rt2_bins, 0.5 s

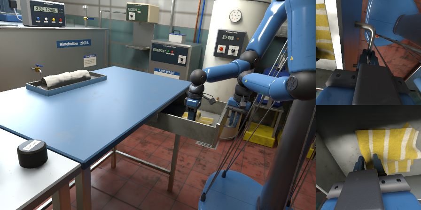R 357 147 746, -1 0 -100, 0 -100 0, 30. L 167 96 768, 5 0 -100, -100 0 -5, 12. Base. Camera 136 1099 1194, 37 -85 -37, -90 -43 10

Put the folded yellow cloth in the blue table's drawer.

0 128 122 163 128 128 128 173 128 128 128 128 128 128 254 128 128 128
